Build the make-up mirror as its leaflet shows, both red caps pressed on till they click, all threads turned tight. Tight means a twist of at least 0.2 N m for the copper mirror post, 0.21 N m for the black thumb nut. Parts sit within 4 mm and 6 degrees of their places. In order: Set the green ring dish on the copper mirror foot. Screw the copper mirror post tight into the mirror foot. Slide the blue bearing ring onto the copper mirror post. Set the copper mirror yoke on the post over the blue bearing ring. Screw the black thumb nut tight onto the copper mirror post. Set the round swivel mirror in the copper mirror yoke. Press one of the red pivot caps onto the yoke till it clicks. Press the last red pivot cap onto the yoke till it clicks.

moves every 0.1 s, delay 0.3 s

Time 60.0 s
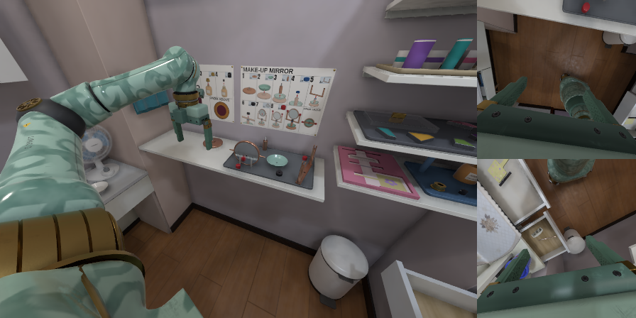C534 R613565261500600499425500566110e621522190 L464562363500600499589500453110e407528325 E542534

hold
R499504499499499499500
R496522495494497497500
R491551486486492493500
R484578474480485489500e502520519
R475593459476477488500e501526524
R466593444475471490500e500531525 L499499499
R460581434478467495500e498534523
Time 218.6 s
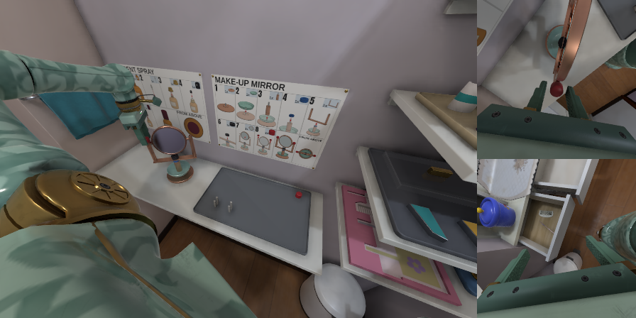C541 R589626221538584461407533482110e614526225 L410587376500600500520500402038e395513308 E542541

L500483500
L500469500
L501458498
L506458495500499500500
L514467492499497500500
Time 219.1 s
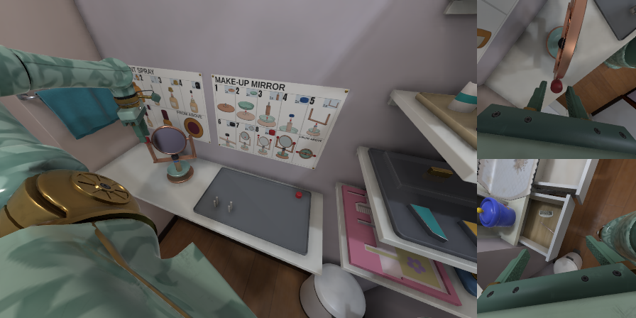C541 R590626221538584461407533482110e614526225 L411580376500600501520501402038e395510307 E542541

L525484487499495500500
L532499483500494500500e502491494
L522504487500495500500e495505497
Le490518501
Le488526504
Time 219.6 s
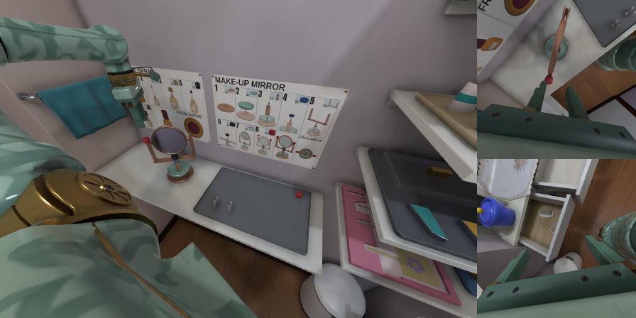C541 R589626222538584461407533482110e614526225 L420567371499600500526500403038e397502303 E542541

Le489527504
Le492525505
Le494523505
L502500499500500500504e495523505
L515506492500497500500e497515503
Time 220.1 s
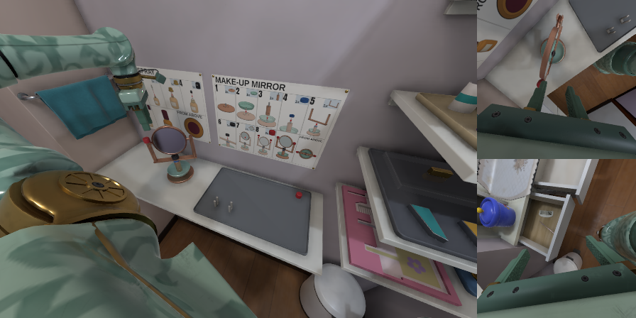C541 R590626222538584461407533482110e614526225 L422567370500600500528500404038e393511304 E542541

L533514482500493500500e500504502
L544518476499491500500e502500504
L546519475499490500500e504501508
L546520476500490500500e507504513
L546520476500491499500e509509517
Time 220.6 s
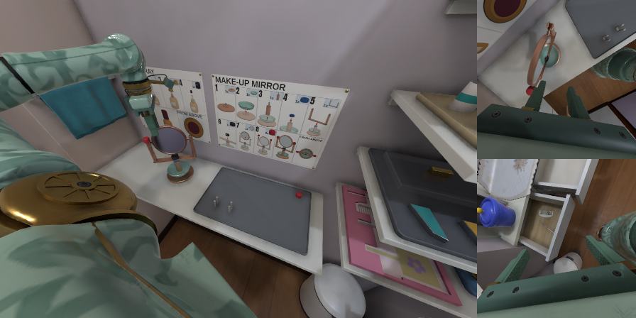C541 R590626222538584461407533482110e614526225 L432571365500600501534501406042e391520305 E542541

L548520477499491499500
L548520479499490499500
L548520482499490499500
L549520484500491499500
L550520486500490499500
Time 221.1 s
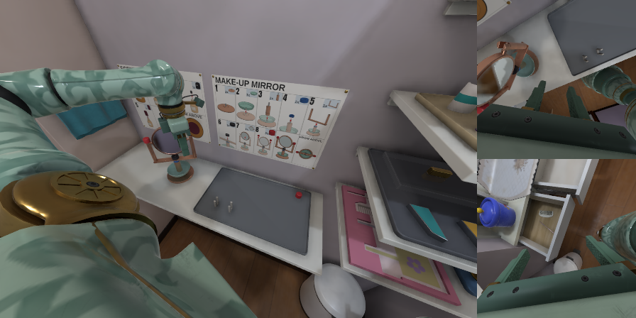C541 R590626222538584461407533482110e614526226 L457582353499600500551501414042e395524314 E542541

L551519487500490499500e543555530
L551518490500490499500
L551518492500491500500
L552519494500491500500
L552519496500491500500
